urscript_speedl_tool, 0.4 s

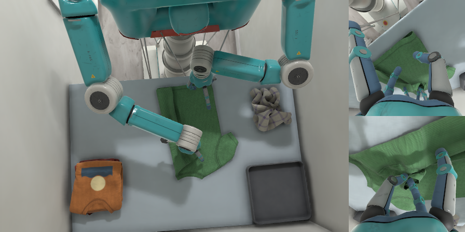R 57 1095 32, 5 100 -6, 76 0 65, 0, tips 0 -6 124, 75 0 122, 0 7 125, -75 0 122. L 104 1063 258, 8 98 -16, 96 -3 28, 38, tips 0 26 123, 96 0 108, 0 -26 123, -96 0 108. Base. Camera 1932, 0 99 13, 100 0 0

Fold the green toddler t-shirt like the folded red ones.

speedl(in_tool([-0.001, 0.042, -0.008, 0.00, 0.00, 0.00]), a=5) # right
rq_move(254) # right
set_thumb([0.000, 0.000, 0.000]) # right
set_index([0.000, 0.000, 0.000]) # right
set_middle([0.000, 0.000, 0.000]) # right
set_ring([0.000, 0.000, 0.000]) # right
speedl(in_tool([0.000, 0.000, 0.000, 0.00, 0.00, 0.00]), a=5) # left
rq_move(178) # left
set_thumb([0.000, 0.000, 0.000]) # left
set_index([0.000, 0.000, 0.000]) # left
set_middle([0.000, 0.000, 0.000]) # left
set_ring([0.000, 0.000, 0.000]) # left
set_base([0.000, 0.000, 0.000])
